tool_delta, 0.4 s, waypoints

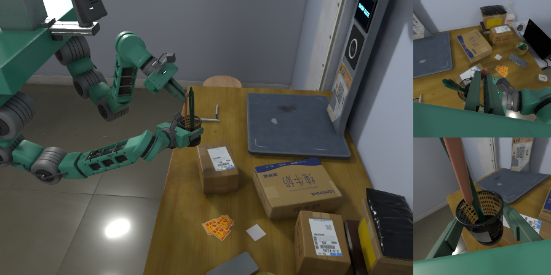R -56 725 932, 52 31 80, 84 0 -54, 75. L -65 577 882, 72 65 -26, -48 19 -86, 8. Base. Camera 963, 0 64 77, 100 0 0

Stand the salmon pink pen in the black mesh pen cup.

R500500500500500500494 L455500528500501500492 B500500500
